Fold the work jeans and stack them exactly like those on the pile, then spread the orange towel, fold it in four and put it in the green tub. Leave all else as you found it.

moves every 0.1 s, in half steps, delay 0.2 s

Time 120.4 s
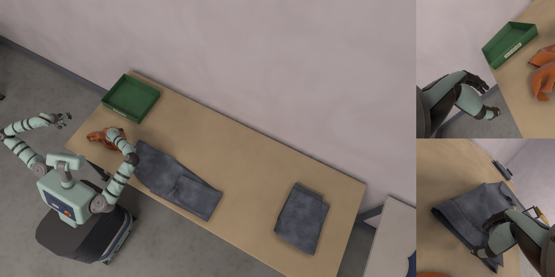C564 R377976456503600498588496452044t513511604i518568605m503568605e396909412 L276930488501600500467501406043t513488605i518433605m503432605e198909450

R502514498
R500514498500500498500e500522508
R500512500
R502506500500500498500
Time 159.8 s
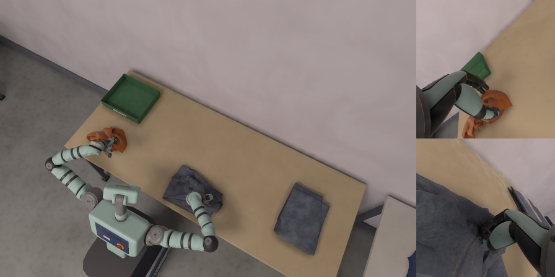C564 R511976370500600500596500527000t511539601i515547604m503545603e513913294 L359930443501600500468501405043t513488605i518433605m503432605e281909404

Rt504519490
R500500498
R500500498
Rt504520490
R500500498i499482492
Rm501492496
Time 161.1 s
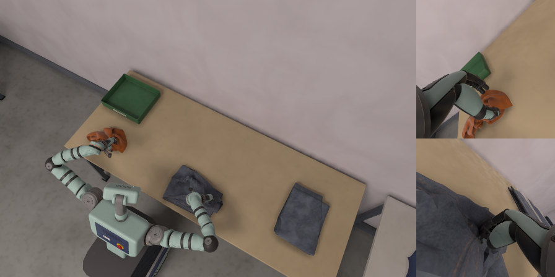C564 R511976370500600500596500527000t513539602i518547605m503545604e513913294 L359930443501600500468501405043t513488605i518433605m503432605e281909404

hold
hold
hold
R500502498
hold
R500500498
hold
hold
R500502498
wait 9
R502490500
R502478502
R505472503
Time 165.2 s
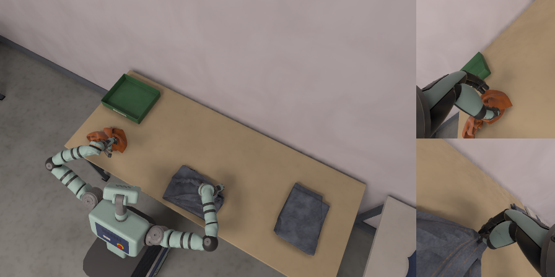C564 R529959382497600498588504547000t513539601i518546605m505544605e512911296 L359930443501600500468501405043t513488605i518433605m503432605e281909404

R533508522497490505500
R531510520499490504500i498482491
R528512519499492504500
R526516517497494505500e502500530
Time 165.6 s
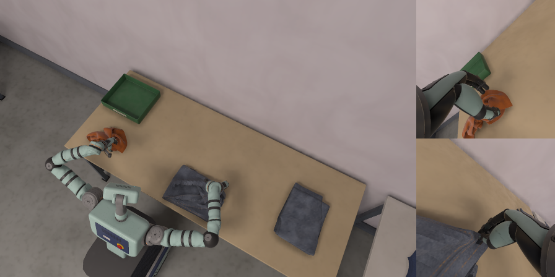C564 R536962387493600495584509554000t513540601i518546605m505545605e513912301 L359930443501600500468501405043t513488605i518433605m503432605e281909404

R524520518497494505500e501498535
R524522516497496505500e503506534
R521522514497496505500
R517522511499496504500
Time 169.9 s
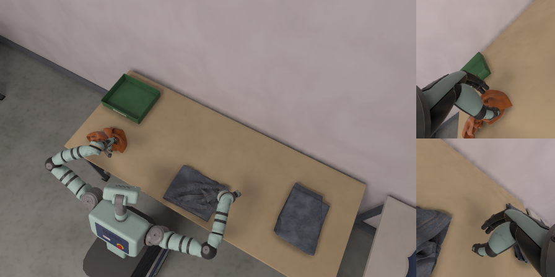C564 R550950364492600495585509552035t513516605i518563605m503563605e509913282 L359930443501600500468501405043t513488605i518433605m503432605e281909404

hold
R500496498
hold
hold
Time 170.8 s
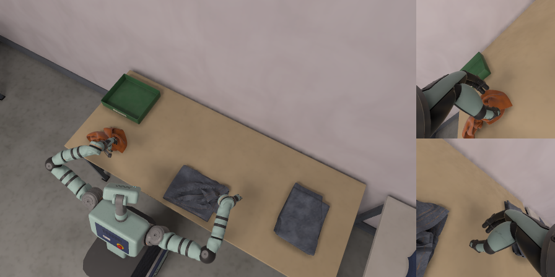C564 R550949361492600495585509552038t537528603i519581604m503575608e509914281 L359930443501600500468501405043t513488605i518433605m503432605e281909404

Rt489535474m501522486
Rt491514490i500504496m500509493
Rt496501501i500497503m500498501
Rt496493509i501488510m500458516
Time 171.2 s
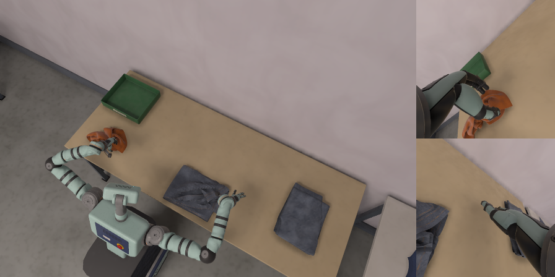C564 R550949361492600495585509552024t552584563i522618584m504623592e509914281 L359930443501600500468501405043t513488605i518433605m503432605e281909404

Rt490488513i502484513m500419498
Rt482485513i502481512m501422463
Rt480488508i501487507m502454451
Rt488493502i500492504
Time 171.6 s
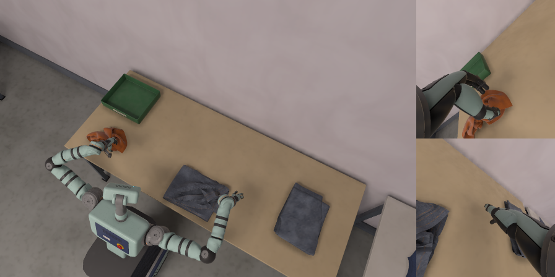C564 R550949361492600495585509552000t544576575i524605595m503559601e509914281 L359930443501600500468501405043t513488605i518433605m503432605e281909404

Ri500495502m500499489
Rt499497500i500497502m500500494
Rm500501496
R497496495500504502500
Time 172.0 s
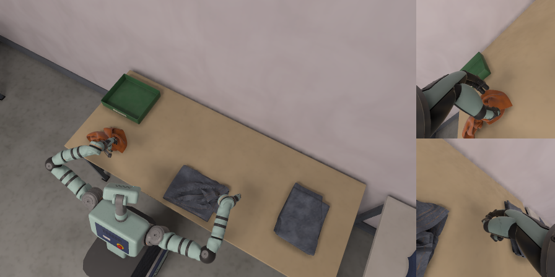C564 R550949361492600495585509552000t528567579i524593601m505533558e509914281 L359930443501600500468501405043t513488605i518433605m503432605e281909404

R496498493499508504500
R496498491498512509500
R496498489497516513500
R493498487497518517500
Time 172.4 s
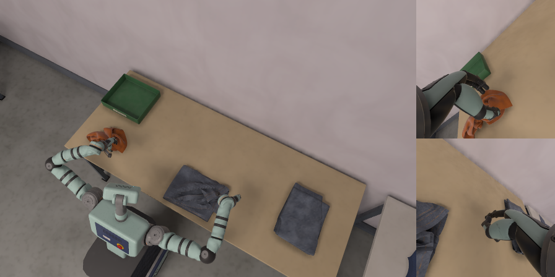C564 R550950360490599495587512548000t528565579i524592602m505534554e509914281 L359930443501600500468501405043t513488605i518433605m503432605e281909404

R493498485496520519500
R493498485496522519500
R491500487495522517500
R493500487495522517500
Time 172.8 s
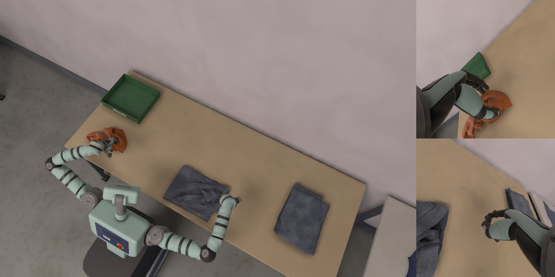C564 R548950357476597495590525535000t528565579i524592602m505534554e509913283 L359930443501600500468501405043t513488605i518433605m503432605e281909404

R494500489496522519500
R494502491494522520500
R494502493494522520500
R494502493496522519500
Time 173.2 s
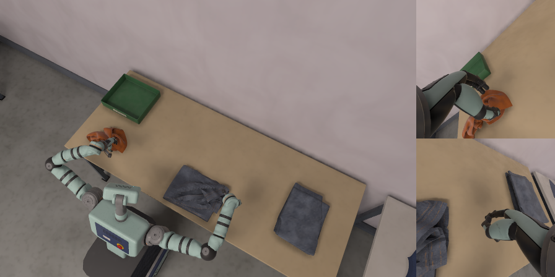C564 R547951355461592497590539518000t528565579i524592602m505534554e510913286 L359930443501600500468501405043t513488605i518433605m503432605e281909404

R494502493496522519500
R497502495496522519500
R499504496498522519500
R497506496502520520500
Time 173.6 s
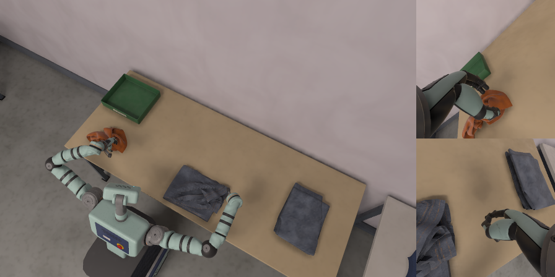C564 R545952354447585502585553501000t528565579i524592602m505534554e511912289 L359930443501600500468501405043t513488605i518433605m503432605e281909404

R497506496504518522500
R498506498506516521500
R496510503507516523500
R495512503507518523500
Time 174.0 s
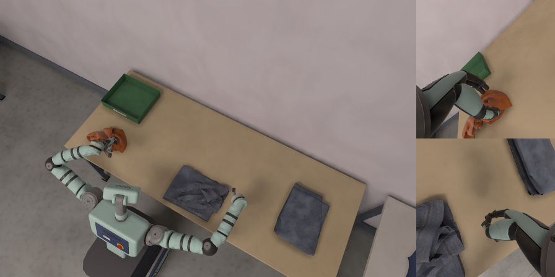C564 R545953354435575512574566490000t528565579i524592602m505534554e512913291 L359930443501600500468501405043t513488605i518433605m503432605e281909404

R493512506506518521500
R491512506508518521500
R491514506509518523500
R491516506507518523500
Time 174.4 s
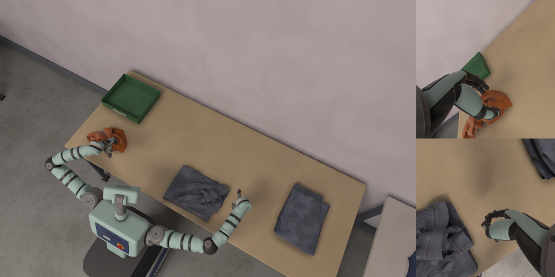C564 R544956356426562525560578484000t528565579i524592602m505534554e512914292 L359930443501600500468501405043t513488605i518433605m503432605e281909404

R490518510507516523500e500502512
R490516510506516521500
R489510508506514517500
R491508504505510513500
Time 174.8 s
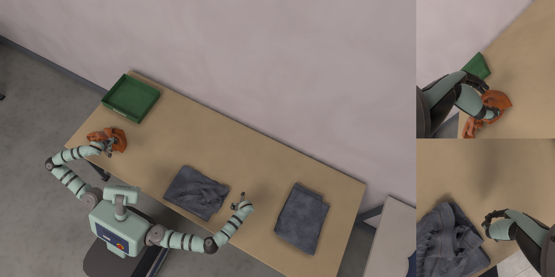C564 R542960359420546538543589482000t528565579i524592602m505534554e513915293 L359930443501600500468501405043t513488605i518433605m503432605e281909404

R494506501504506507500
R496502501501504504500
hold
hold
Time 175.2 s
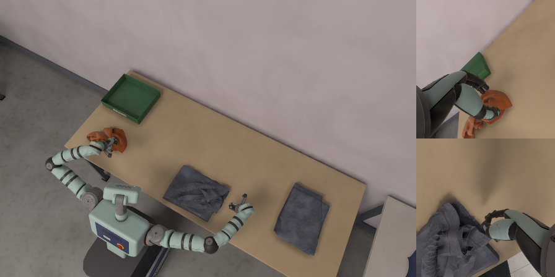C564 R541962360419538545534592482000t528565579i524592602m505534554e513916293 L359930443501600500468501405043t513488605i518433605m503432605e281909404

hold
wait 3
R496496499
hold
hold
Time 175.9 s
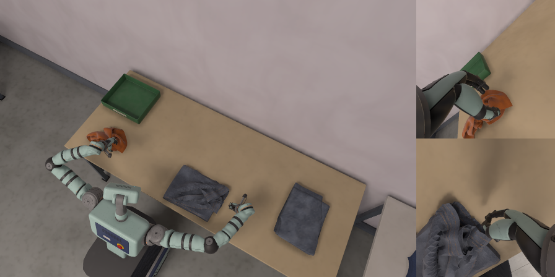C564 R540962360419538545533593482000t528565579i524592602m505534554e513916293 L359930443501600500468501405043t513488605i518433605m503432605e281909404

hold
R494492501502500502500
R491490506503500504500
R486488509503502504500
R480488512503502505500
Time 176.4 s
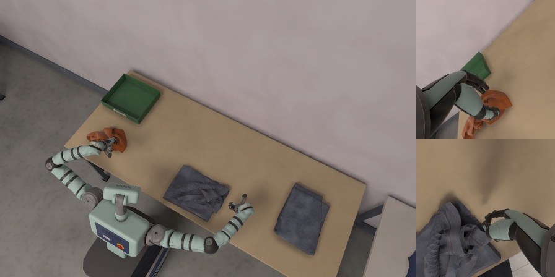C564 R539961361419536545532593483000t528565579i524592602m505534554e513916293 L359930443501600500468501405043t513488605i518433605m503432605e281909404

R477488515506502509500
R475490517506504509500
R473492518506504507500
R471496516503502505500
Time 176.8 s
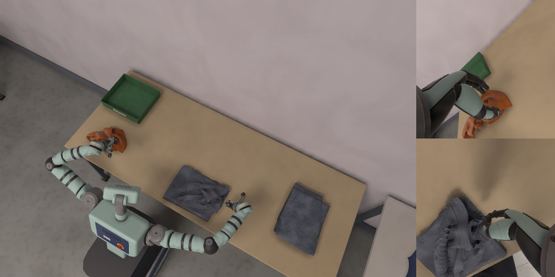C564 R535960365418530548526595485000t528565579i524592602m505534554e513916292 L359930443501600500468501405043t513488605i518433605m503432605e281909404

R469500517
R469502517
R471502516
R471502516
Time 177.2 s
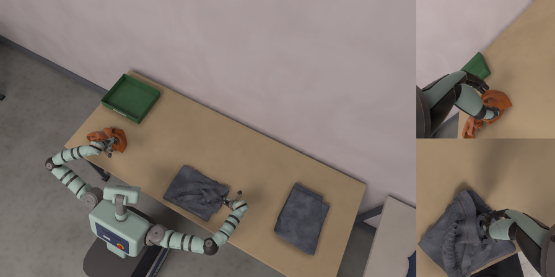C564 R528960369418528549524596486000t528565579i524592602m505534554e513916291 L359930443501600500468501405043t513488605i518433605m503432605e281909404

R468502515
R468500515
R471498516
R471498516
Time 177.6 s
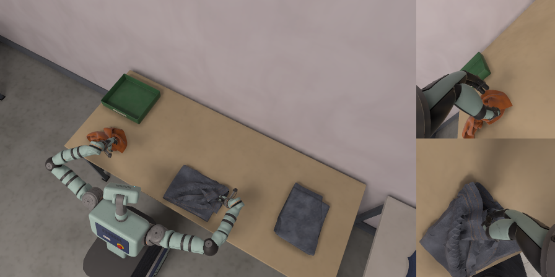C564 R522961373417528549524596486000t528565579i524592602m505534554e512916290 L359930443501600500468501405043t513488605i518433605m503432605e281909404

R472498514
R476498511
R481498508
R487496505
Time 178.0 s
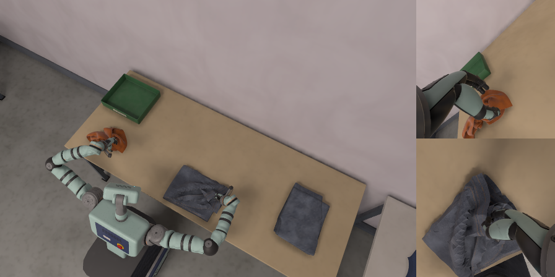C564 R516961376418528549524596486000t528565579i524592602m505534554e512916290 L359930443501600500468501405043t513488605i518433605m503432605e281909404

R493496504
hold
hold
hold
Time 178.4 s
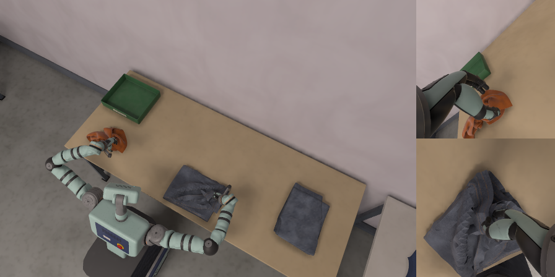C564 R514961377418528549524596486000t528565579i524592602m505534554e513916291 L359930443501600500468501405043t513488605i518433605m503432605e281909404

R498492498
R496486499
R496480499
R496474499
R496468503
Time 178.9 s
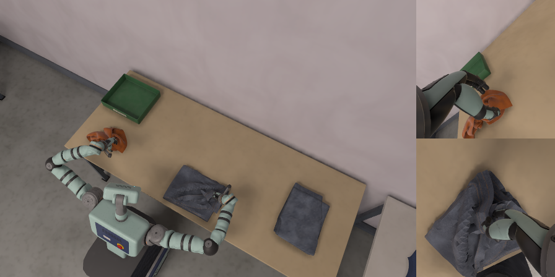C564 R514959377418528549524596486000t528565579i524592602m505534554e512915290 L359930443501600500468501405043t513488605i518433605m503432605e281909404

R499466506500498502500
R502468508
R506470511500500500500
R510472516
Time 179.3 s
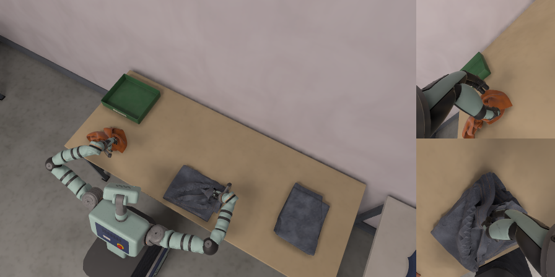C564 R514953379417527549523596486000t528565579i524593602m505534554e512915292 L359930443501600500468501405043t513488605i518433605m503432605e281909404

R510478520
R513484522i500499499e503492536
R515486523
R515492523
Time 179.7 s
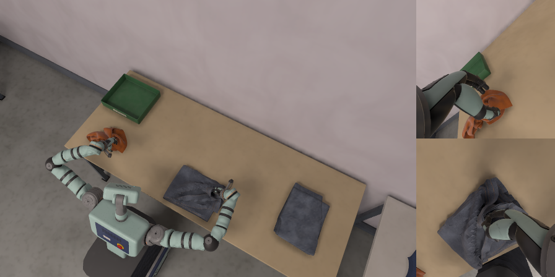C564 R517949383417527549523596486000t528565579i524592602m505534554e513913297 L359930443501600500468501405043t513488605i518433605m503432605e281909404

R515502523i500501500
R517508523i500500501
R517512521i500500501
R514516518
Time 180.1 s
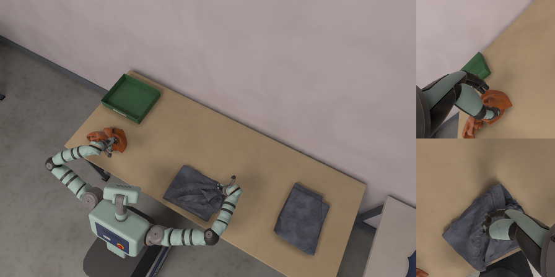C564 R521949389417527548523596486000t528565579i524592601m505534554e514913305 L359930443501600500468501405043t513488605i518433605m503432605e281909404

R513518516
R513518514
R513520512
R510522508
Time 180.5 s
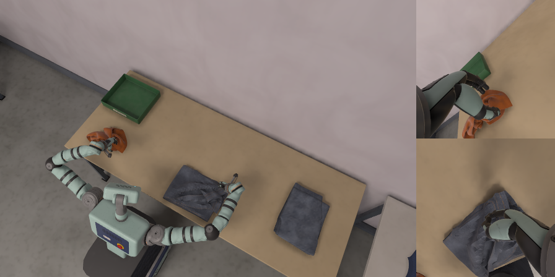C564 R525953393417527549523596486000t528565579i524592602m505534554e514915311 L359930443501600500468501405043t513488605i518433605m503432605e281909404

R505518505
R503514504
R502508502
R502504500
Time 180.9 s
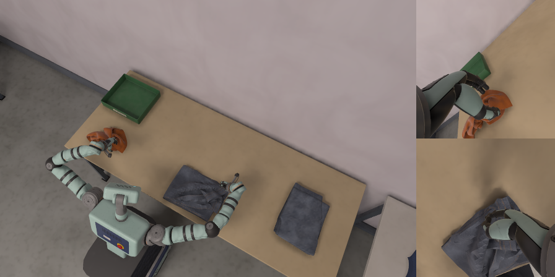C564 R527958395417527549523596486000t528565579i524592602m505534554e515917314 L359930443501600500468501405043t513488605i518433605m503432605e281909404

hold
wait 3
R498496498
R499492496
R506480491
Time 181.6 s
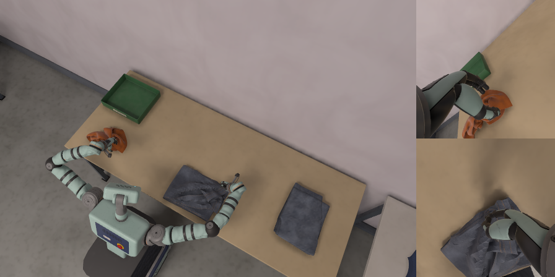C564 R527959395417527549524596486000t528565579i524592602m505534554e515918314 L359930443501600500468501405043t513488605i518433605m503432605e281909404

R513464485
R518450480
R518444480499498496500
R510448488496494491500
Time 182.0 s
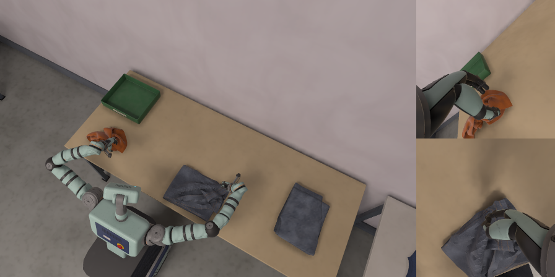C564 R529954393417527549524596486000t528565579i524592602m505534554e514916314 L359930443501600500468501405043t513488605i518433605m503432605e281909404

R499454494494490483500
R491460498494488479500
R487462497491486477500
R482464493491486475500
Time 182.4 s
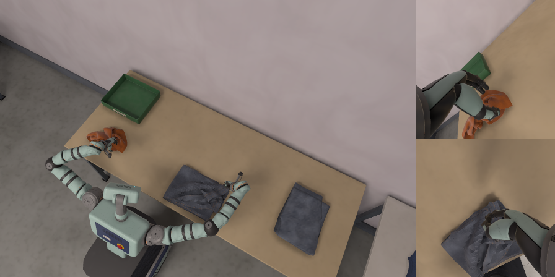C564 R532944390418537544533593485000t528565579i524592602m505534554e513911315 L359930443501600500468501405043t513488605i518433605m503432605e281909404

R478466492491486475500
R474470491491486475500
R469472490491486475500e489472496
R465474489491486475500e489472494
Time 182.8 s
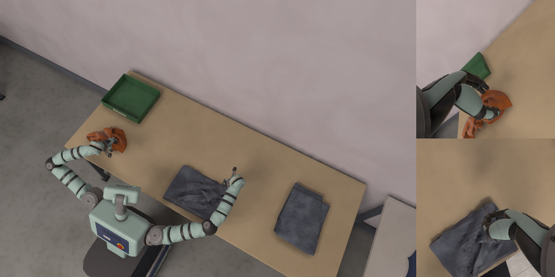C564 R528938389422554532552584483000t528565579i524592602m505534554e511905314 L359930443501600500468501405043t513488605i518433605m503432605e281909404

R459478488491486475500
R453482489491486475500
R451484490491486477500
R453488489492488481500
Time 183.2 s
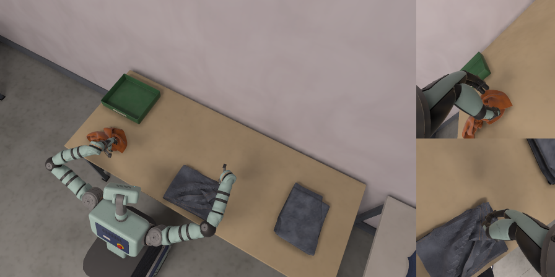C564 R520933386432570520569571484000t528565579i524592602m505534554e509900311 L359930443501600500468501405043t513488605i518433605m503432605e281909404

R457492490493490485500
R464494493496492489500
R476496495496496493500
R489496496499498496500
